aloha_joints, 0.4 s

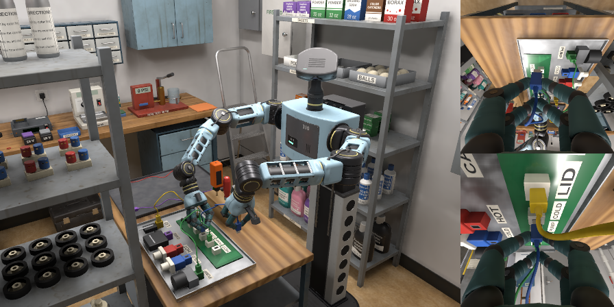R joints 95 10 -126 52 -24 52 13, 587 13 79, -4 59 -81, -100 -3 2, 10, tips 19 -14 129, 19 12 130, -19 5 129, -19 -4 129. L joints 100 40 -96 60 -59 88 19, 582 226 223, -5 -43 -90, 100 -2 -5, 10, tips 18 11 130, 19 -15 131, -19 -5 130, -19 4 130. Torso joints 736. Base. Camera 1096 1060 884, -47 -78 -40, -85 52 -2
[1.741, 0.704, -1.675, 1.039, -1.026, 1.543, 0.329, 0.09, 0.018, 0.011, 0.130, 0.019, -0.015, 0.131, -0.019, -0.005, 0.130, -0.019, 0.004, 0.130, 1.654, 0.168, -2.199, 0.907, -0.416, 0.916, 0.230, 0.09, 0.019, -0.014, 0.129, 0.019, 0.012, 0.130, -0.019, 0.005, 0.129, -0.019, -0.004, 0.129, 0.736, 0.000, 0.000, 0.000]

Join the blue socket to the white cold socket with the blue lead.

[1.739, 0.698, -1.675, 1.028, -1.025, 1.545, 0.324, 0.00, 0.018, -0.020, 0.109, 0.019, 0.031, 0.093, -0.019, 0.037, 0.091, -0.019, -0.036, 0.090, 1.627, 0.153, -2.196, 0.872, -0.417, 0.918, 0.216, 0.00, 0.019, 0.015, 0.113, 0.019, -0.032, 0.090, -0.019, -0.035, 0.091, -0.019, 0.035, 0.092, 0.736, 0.000, 0.000, 0.000]
